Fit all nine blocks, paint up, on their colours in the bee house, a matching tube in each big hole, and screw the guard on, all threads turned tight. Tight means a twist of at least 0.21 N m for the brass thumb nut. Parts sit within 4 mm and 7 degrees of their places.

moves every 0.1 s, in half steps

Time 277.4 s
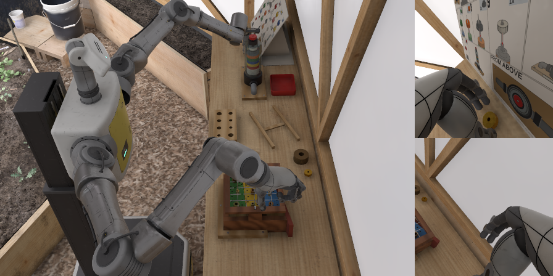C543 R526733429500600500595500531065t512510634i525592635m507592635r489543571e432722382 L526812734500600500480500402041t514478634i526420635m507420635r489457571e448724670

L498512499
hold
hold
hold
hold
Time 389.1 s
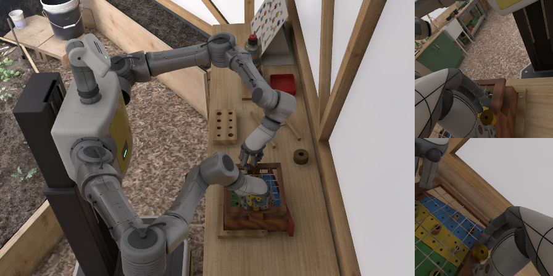C543 R515785466499600499599501517032t515527634i526575636m507575635r489544571e442722387 L517784513499600500579500562030t515473634i526426636m506426635r489457571e496726600

R499496502501436498500
R499496502501466498500
hold
hold
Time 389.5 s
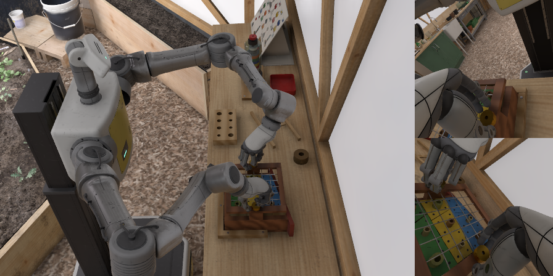C543 R515785466500600499589500545032t515527634i526575636m507575635r489544571e438720385 L517784513499600500579500562031t515473634i526426636m506426635r489457571e496726600

hold
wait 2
R498498501
R498500501
hold
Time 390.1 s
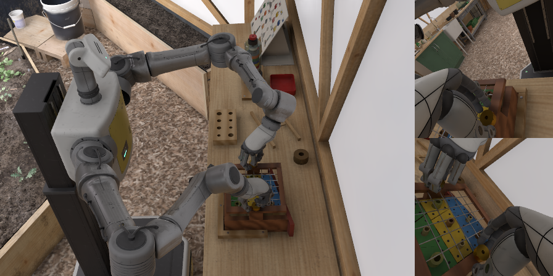C543 R515785466500600499590500544032t515527634i526575636m507575635r489544571e438720385 L517784513499600500579500562031t515473634i526426636m506426635r489457571e496726600

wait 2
R501496502t500502500i500496500m500497500
R501498504500502500500t501506500i500494500m500495500
R501498504t501504500
R499498502500502500500t500503500i500494500m500495500
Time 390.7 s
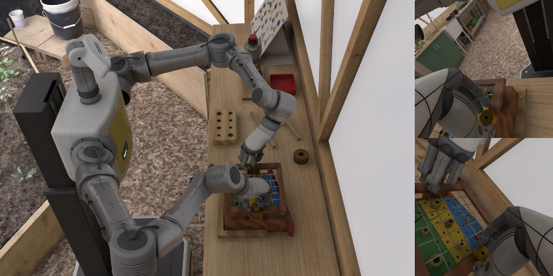C543 R515785466500600500590500544024t515531634i526571636m507571635r489544571e438720385 L517784513499600500579500562031t515473634i526426636m506426635r489457571e496726600

Rt500503501i500500499m500501500
R496498501500502500500
R496498501500504500500t500505499i499494499m500496499
R498498501500506500500t502519493i498485497m500488496r500500497
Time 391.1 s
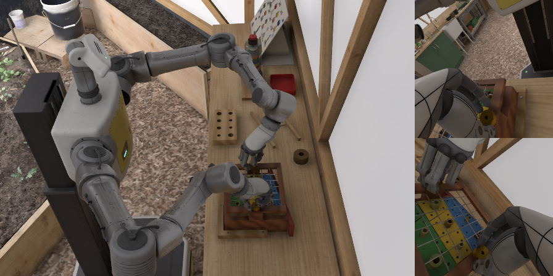C543 R515785466500600500591500542022t516533635i526571635m507572635r489544571e438720385 L517784513499600500579500562031t515473634i526426636m506426635r489457571e496726600

R499498502500516500500t503531486i497478493m499481492
R499498502500528500500t503531486r500500497
R497498503500536500500t503530487i497481493m499484493r500500497
R497496503499534498500t503529488i496483494m500485494r500500497
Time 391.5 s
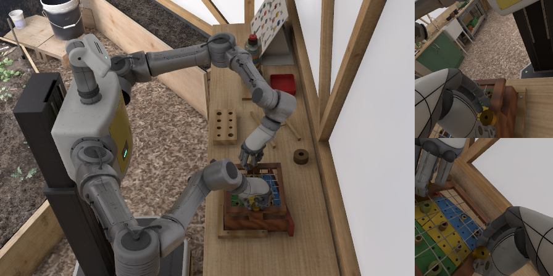C543 R515785466500600500597500526018t516534634i527567635m506569635r489544567e440722386 L517784513499600500579500562031t515473634i526426636m506426635r489457571e496726600

R498496501498522499500t502527490i496484495r500500497
R498498501t502525491i496486495m499485494r500501497
Rt502523492i497487496m498486495r500501497
Rt501520493i498489496m499488495r500501497
